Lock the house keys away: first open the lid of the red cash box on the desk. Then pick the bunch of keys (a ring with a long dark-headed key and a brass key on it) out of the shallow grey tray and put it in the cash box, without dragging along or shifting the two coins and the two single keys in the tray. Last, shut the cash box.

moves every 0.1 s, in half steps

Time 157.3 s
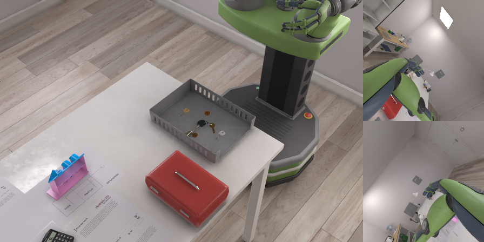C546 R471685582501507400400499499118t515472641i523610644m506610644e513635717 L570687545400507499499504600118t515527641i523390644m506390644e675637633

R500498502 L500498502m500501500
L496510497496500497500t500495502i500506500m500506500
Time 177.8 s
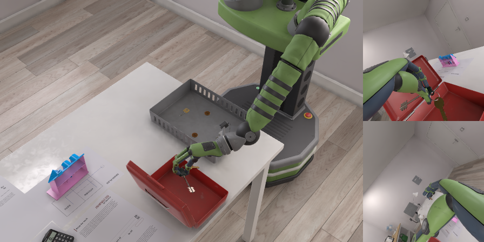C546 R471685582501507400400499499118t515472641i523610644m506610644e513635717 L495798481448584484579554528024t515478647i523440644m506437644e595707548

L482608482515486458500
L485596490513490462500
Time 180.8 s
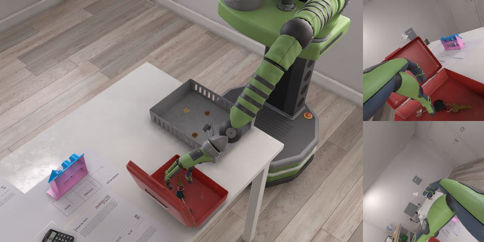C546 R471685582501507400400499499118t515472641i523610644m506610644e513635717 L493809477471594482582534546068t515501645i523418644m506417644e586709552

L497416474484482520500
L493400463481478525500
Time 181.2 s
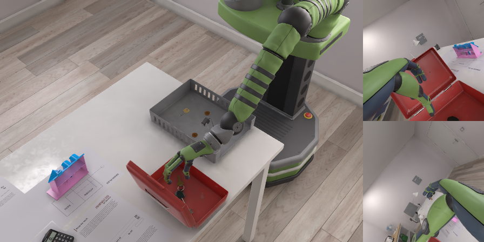C546 R471685582501507400400499499118t515472641i523610644m506610644e513635717 L491794471462587470571549551068t515501645i523418644m506417644e582701557

L489378445476470531500
L490394453479474527500
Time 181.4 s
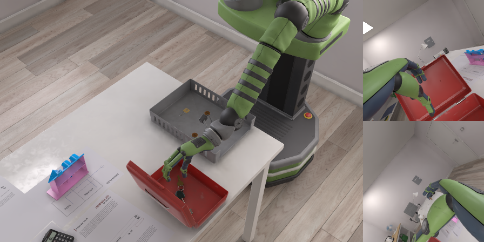C546 R471685582501507400400499499118t515472641i523610644m506610644e513635717 L490784466457582462563557553068t515501645i523418644m506417644e580698560

L492418465483480522500
L495448478
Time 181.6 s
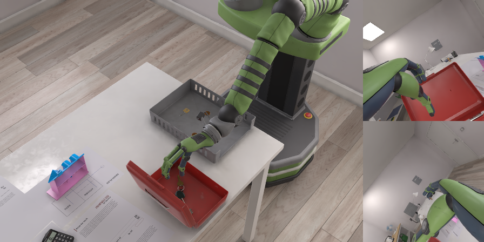C546 R471685582501507400400499499118t515472641i523610644m506610644e513635717 L489776463454577456555564553068t515501645i523418644m506417644e578697562

hold
L500488496
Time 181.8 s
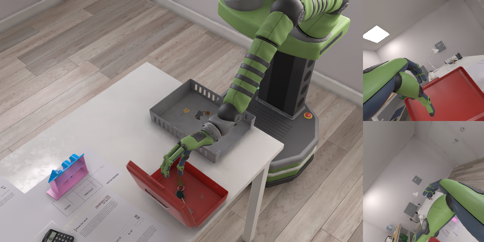C546 R471685582501507400400499499118t515472641i523610644m506610644e513635717 L488774461453575453552566553068t515501645i523418644m506417644e577696562

hold
hold
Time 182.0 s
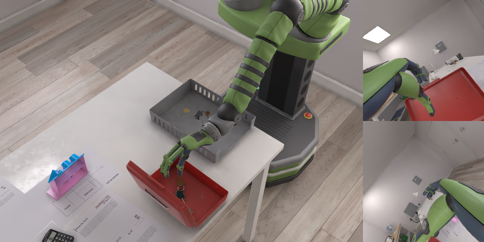C546 R471685582501507400400499499118t515472641i523610644m506610644e513635717 L488773461453574452552567553068t515501645i523418644m506417644e577696562

hold
L488506487
L474514469
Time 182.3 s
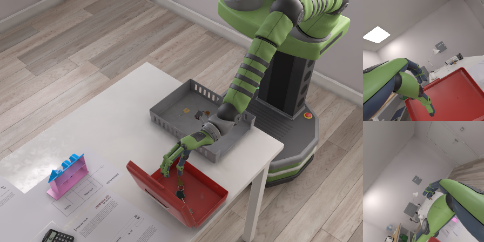C546 R471685582501507400400499499118t515472641i523610644m506610644e513635717 L488773460453574452552567553068t515501645i523418644m506417644e577697562

L460524451
L450530440
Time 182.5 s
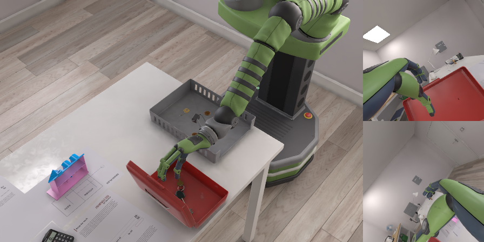C546 R471685582501507400400499499118t515472641i523610644m506610644e513635717 L486774458453574452552567553068t515501645i523418644m506417644e576703561

L455538443
L467550460
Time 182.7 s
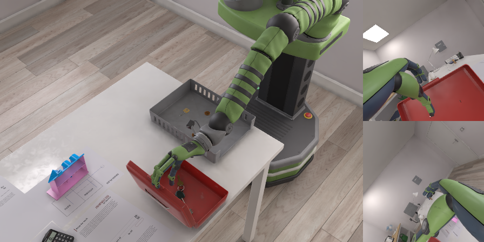C546 R471685582501507400400499499118t515472641i523610644m506610644e513635717 L481778453453575453552566553068t515501645i523418644m506417644e575713558

L486554482500498500500
L505546505502500498500
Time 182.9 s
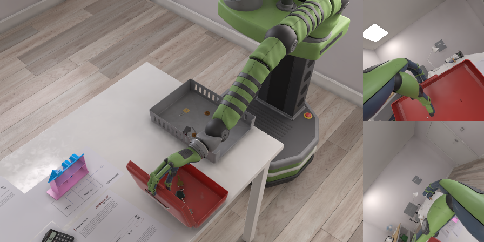C546 R471685582501507400400499499118t515472641i523610644m506610644e513635717 L479781450453575453552566554068t515501645i523418644m506417644e575722557

L519528524
L531506536502500498500e494436513
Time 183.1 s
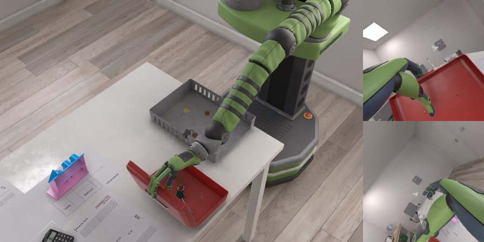C546 R471685582501507400400499499118t515472641i523610644m506610644e513635717 L480785451454575453553566554068t515501645i523418644m506417644e575722557

L538490546502500498500e495410521
L545480553504500498500
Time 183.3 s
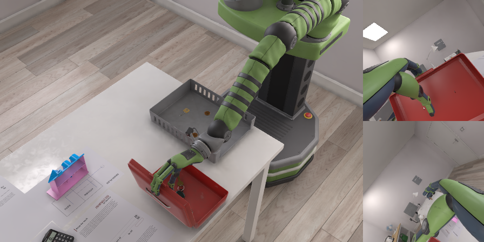C546 R471685582501507400400499499118t515472641i523610644m506610644e513635717 L482785454454576453553565554070t515501645i523415644m506417644e574716559

L552478558505500495500i500503500
L554478564505500495500
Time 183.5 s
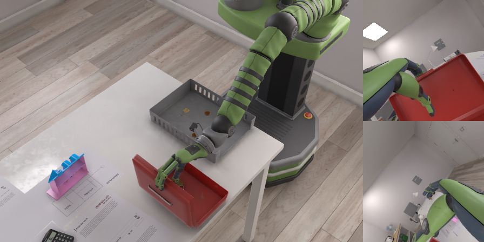C546 R471685582501507400400499499118t515472641i523610644m506610644e513635717 L486784458455576454553564555069t515501645i523416644m506417644e575707560

L557480567505500495500i499503500
L559484569
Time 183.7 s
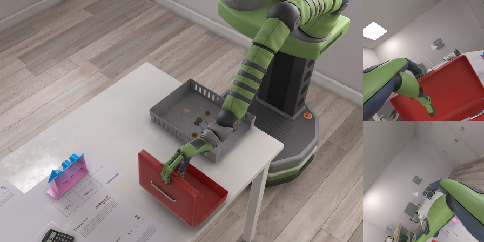C546 R471685582501507400400499499118t515472641i523610644m506610644e513635717 L489783461456577455554563555069t515501645i523417644m506417644e576700562

L564492573498500502500i499502499
L572504578487500512500
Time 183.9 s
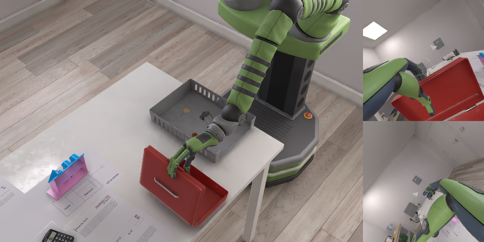C546 R471685582501507400400499499118t515472641i523610644m506610644e513635717 L495782468456578455554563556068t515501645i523418644m506417644e577693564

L579520583478500521500i501500500
L583540584471500526500e494506501
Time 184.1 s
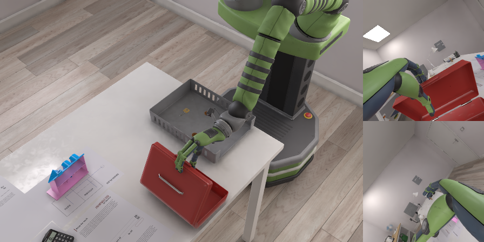C546 R471685582501507400400499499118t515472641i523610644m506610644e513635717 L500782474453574452551567553068t515501645i523419643m506417644e578689565

L577558583471500526500i501499501
L568574576475500523500i500499500
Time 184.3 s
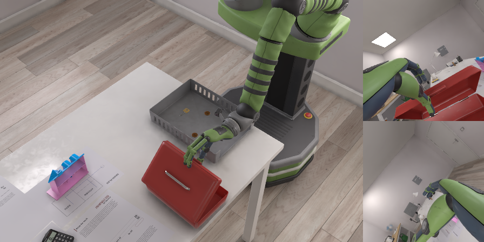C546 R471685582501507400400499499118t515472641i523610644m506610644e513635717 L506786479447566447546575548069t515501645i523418644m506417644e577690565

L554584562482500516500
L540588545
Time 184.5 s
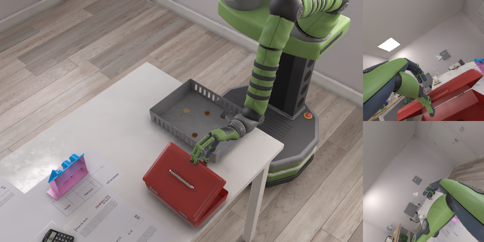C546 R471685582501507400400499499118t515472641i523610644m506610644e513635717 L511791484444560443542580543069t515502645i523418644m506417644e576695564

L526584531
L514572518500500500500
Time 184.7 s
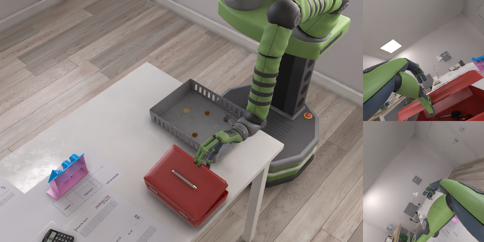C546 R471685582501507400400499499118t515472641i523610644m506610644e513635717 L513796487443559442541581542069t515502645i523418644m506417644e575701562

L507560511t500499500
L503550506504500498500t500498500
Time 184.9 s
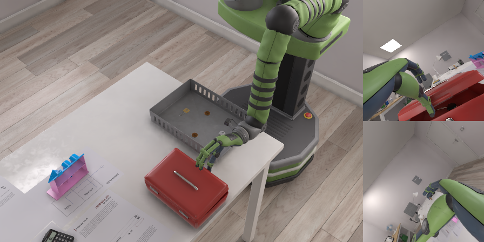C546 R471685582501507400400499499118t515472641i523610644m506610644e513635717 L514803488443559442541581542070t515502644i523418644m506417644e574705561

L502542504
L502536502504500498500
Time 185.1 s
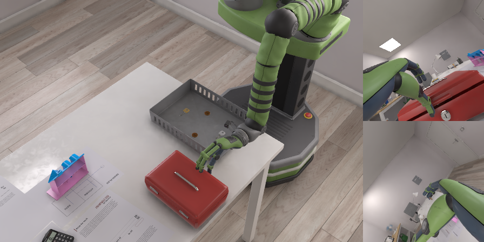C546 R471685582501507400400499499118t515472641i523610644m506610644e513635717 L514807488444560443542580543070t515502644i523418644m506417644e574708561

L500526500
L500518500
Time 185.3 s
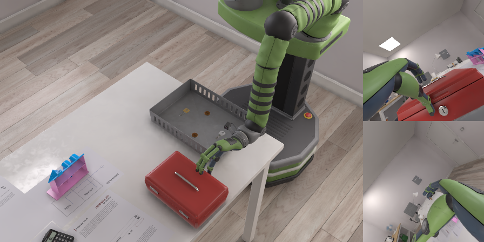C546 R471685582501507400400499499118t515472641i523610644m506610644e513635717 L514809488444560443542580543068t515500645i523418644m506417644e574709560

hold
hold
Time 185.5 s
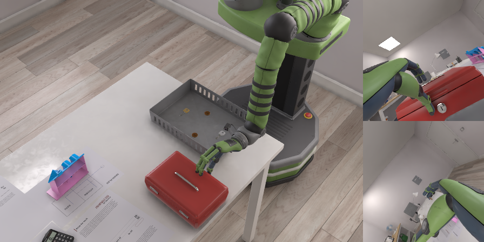C546 R471685582501507400400499499118t515472641i523610644m506610644e513635717 L514811488444561443542579544067t515499645i523418644m506417644e574710560

Lt500501500
Lt500502500
hold
L505492505
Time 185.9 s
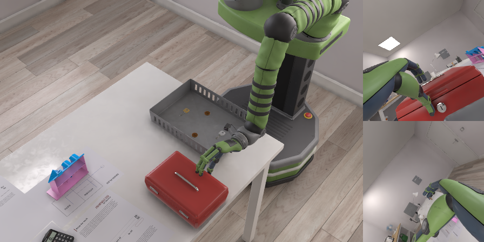C546 R471685582501507400400499499118t515472641i523610644m506610644e513635717 L514811488444561443542579544068t515501645i523418644m506417644e574710560

L510478515
L519454524500500498500e502448514
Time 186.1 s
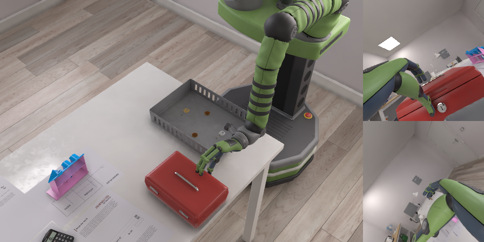C546 R471685582501507400400499499118t515472641i523610644m506610644e513635717 L514810489444561443542579544069t515501645i523418644m506417644e574710560

L528420533502500498500e509414521
L533392540504500498500
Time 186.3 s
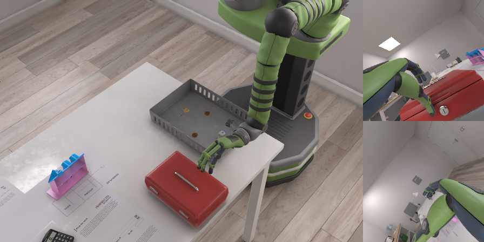C546 R471685582501507400400499499118t515472641i523610644m506610644e513635717 L516806491445561444543579544069t515501645i523418644m506417644e574705562

L538372544504500498500
L536376544504500498500
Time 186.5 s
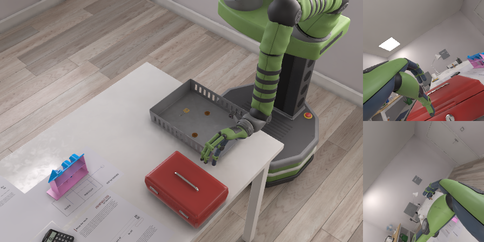C546 R471685582501507400400499499118t515472641i523610644m506610644e513635717 L518799493445562444543579544069t515501645i523417644m506417644e576695564

L531394538504500498500
L524422527
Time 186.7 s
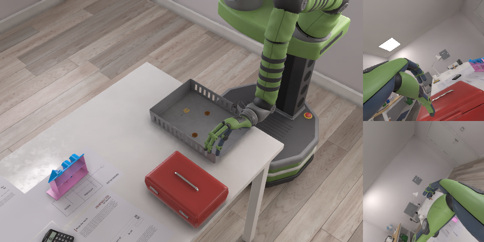C546 R471685582501507400400499499118t515472641i523610644m506610644e513635717 L521788497446563445544578545069t515501645i523417644m506417644e579685567

L514454516502500498500
hold
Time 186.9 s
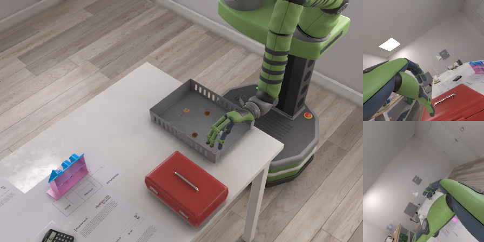C546 R471685582501507400400499499118t515472641i523610644m506610644e513635717 L523783499446564445544577546069t515501645i523417644m506417644e581680568

hold
hold
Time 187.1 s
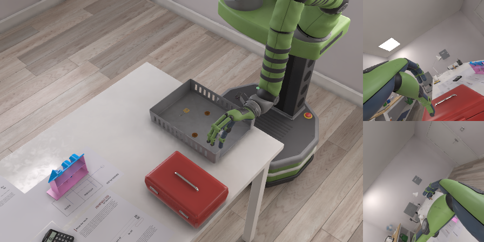C546 R471685582501507400400499499118t515472641i523610644m506610644e513635717 L523783499446564445545577546069t515501645i523417644m506417644e582679569

L502496502
hold
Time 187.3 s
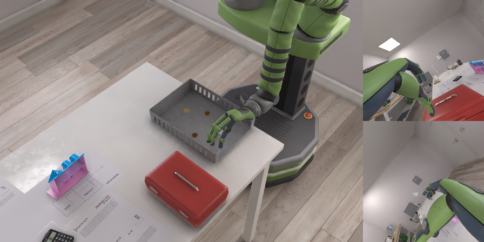C546 R471685582501507400400499499118t515472641i523610644m506610644e513635717 L523783499446564445545577546069t515501645i523417644m506417644e582679569

hold
hold
